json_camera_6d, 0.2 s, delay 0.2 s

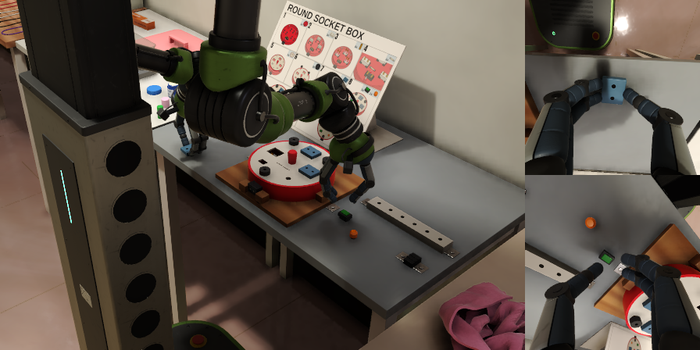R 172 41 1341, -7 83 55, -99 -13 6, 25, tips 0 -22 146, 12 20 146, -12 20 146. L -182 -74 1602, 1 85 53, -60 -42 68, 28, tips 0 24 145, 12 -22 147, -12 -22 147. Base. Camera 836, 1 -84 -55
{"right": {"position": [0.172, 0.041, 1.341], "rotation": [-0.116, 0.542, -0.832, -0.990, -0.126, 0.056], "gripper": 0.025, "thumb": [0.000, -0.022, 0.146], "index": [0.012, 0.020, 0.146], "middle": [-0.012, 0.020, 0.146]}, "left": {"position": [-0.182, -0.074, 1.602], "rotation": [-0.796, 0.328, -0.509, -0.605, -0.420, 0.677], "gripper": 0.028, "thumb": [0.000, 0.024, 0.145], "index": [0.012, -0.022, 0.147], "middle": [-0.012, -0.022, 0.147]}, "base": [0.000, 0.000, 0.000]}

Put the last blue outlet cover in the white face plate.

{"right": {"position": [0.189, 0.092, 1.309], "rotation": [0.166, 0.539, -0.826, -0.986, 0.063, -0.157], "gripper": 0.025, "thumb": [0.000, -0.022, 0.146], "index": [0.012, 0.020, 0.146], "middle": [-0.012, 0.021, 0.146]}, "left": {"position": [-0.182, -0.074, 1.602], "rotation": [-0.796, 0.328, -0.508, -0.605, -0.420, 0.677], "gripper": 0.013, "thumb": [0.000, 0.013, 0.142], "index": [0.012, -0.012, 0.144], "middle": [-0.012, -0.012, 0.144]}, "base": [0.000, 0.000, 0.000]}
